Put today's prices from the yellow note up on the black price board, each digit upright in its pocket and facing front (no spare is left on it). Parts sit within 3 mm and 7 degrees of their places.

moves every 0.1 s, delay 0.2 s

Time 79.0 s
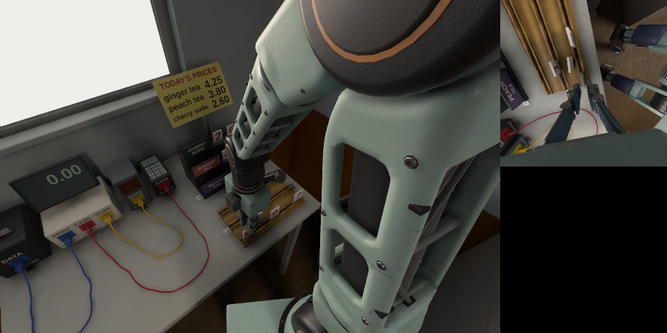C548 R497644327500600500563500422016e518502280 E495548

R500510501500502500500
R500516500
R501519500
R501516500
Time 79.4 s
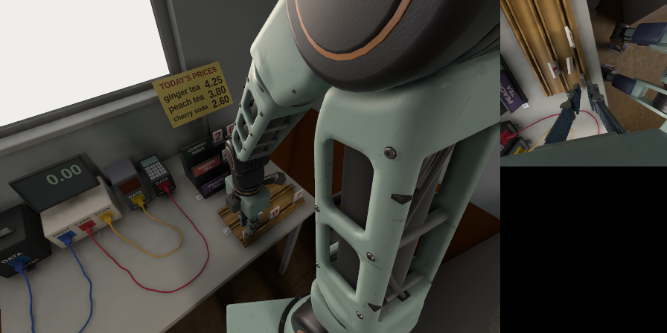C548 R497648327500600500561500421016e515503283 E495548

R500509500
R500504500
hold
hold
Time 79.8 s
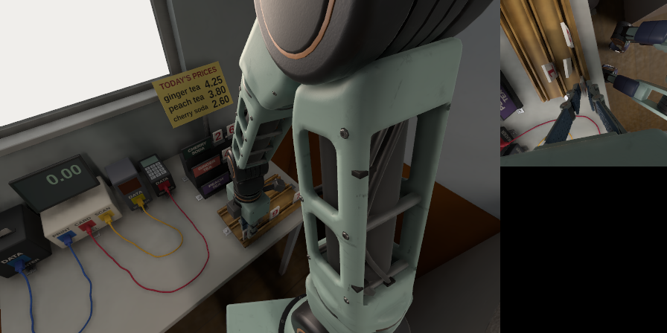C548 R497653327500600500561500421016e513505288 E495548

R500500500500500500484
hold
hold
hold
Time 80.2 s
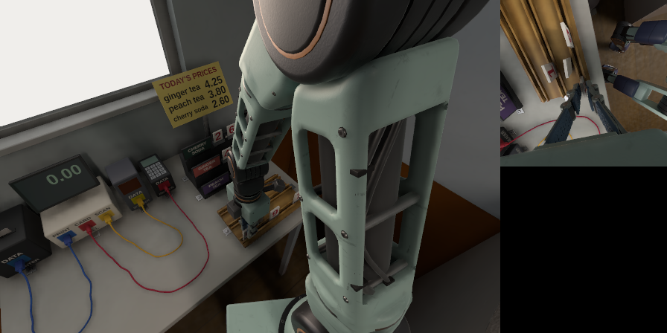C548 R497653327500600500561500421006e513505288 E495548

hold
hold
R500499500
R500493500
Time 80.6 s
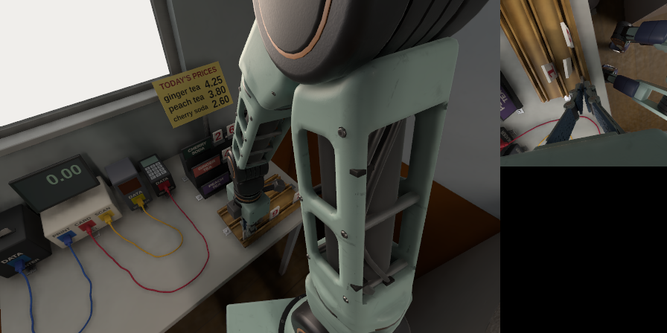C548 R497653327500600500561500421004e513505288 E495548

R500485500
R500472500
R500463502
R502466510
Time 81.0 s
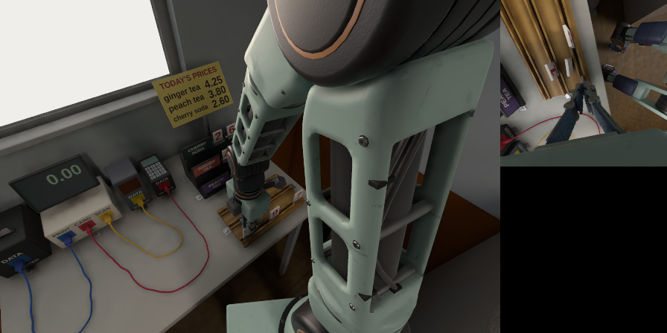C548 R497646327500600500561500421004e517503281 E495548

R505474520
R508486533
R510497542
R511504548
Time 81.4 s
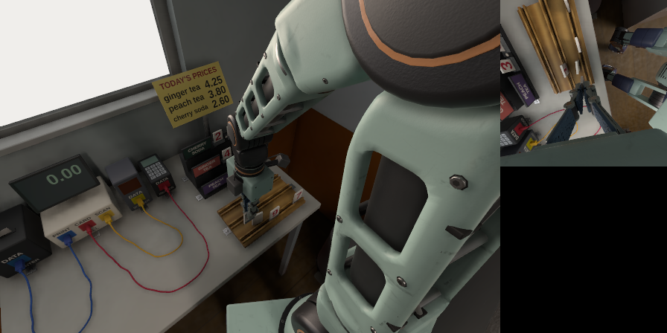C548 R499634336500600500561500421004e521502278 E495548

R512505550
R512505551
R512506551
R513506553
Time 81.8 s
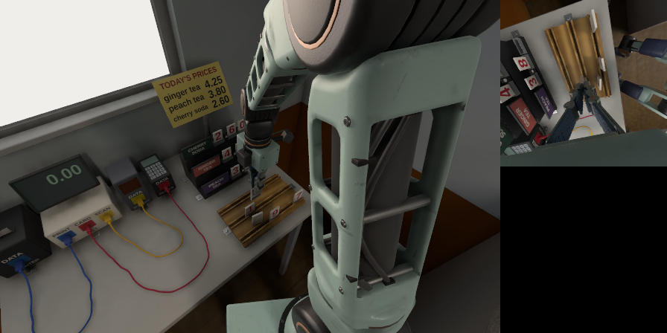C548 R504636357500600499561499421004e515507293 E495548

R512506552
R512505551
R510505551
R504505550
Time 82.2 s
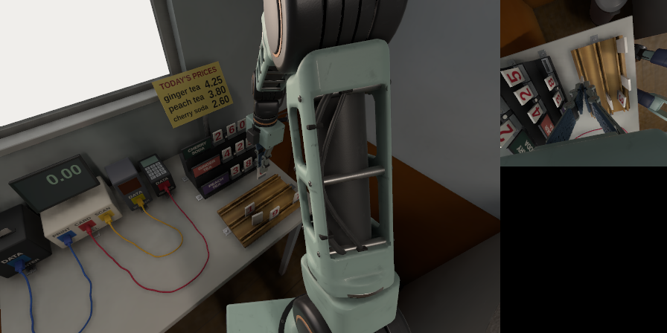C548 R509639380500600499561499421004e514516310 E495548

R496506545
R489508535
R485511525
R489511513
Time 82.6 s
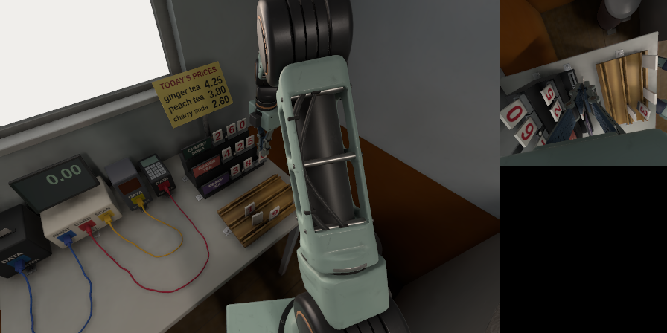C548 R509642399500600499561499421004e512527324 E495548

R495510505
R500506501501500500500
hold
R500500499
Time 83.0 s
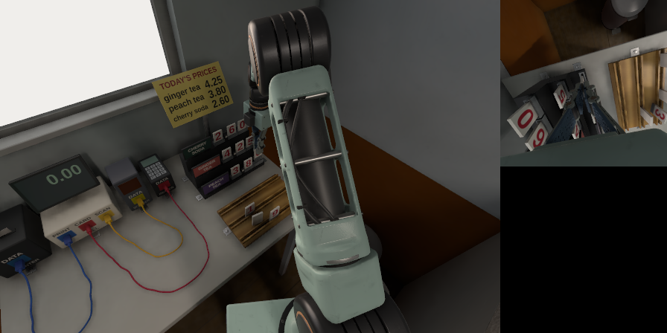C548 R506646403500600500561500421004e511531327 E495548

hold
hold
hold
R500503500
R500506500
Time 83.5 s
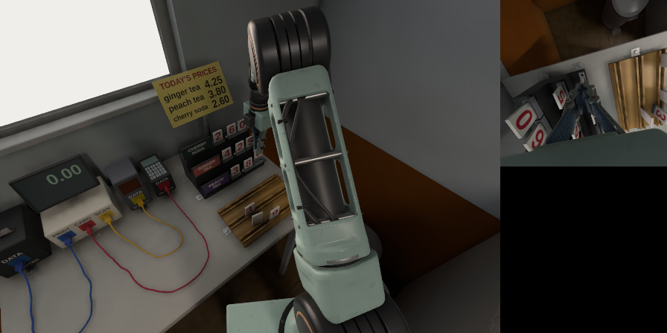C548 R506646403500600500561500421004e510531327 E495548

R500509500
R500510500
R500510500
R500510500
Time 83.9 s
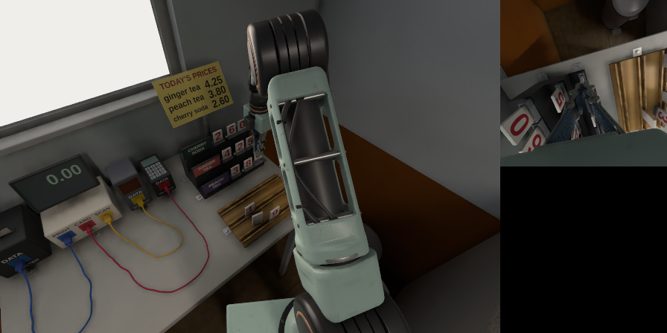C548 R506649402500600500561500421004e510532328 E495548

R501509499
R501506500
hold
hold
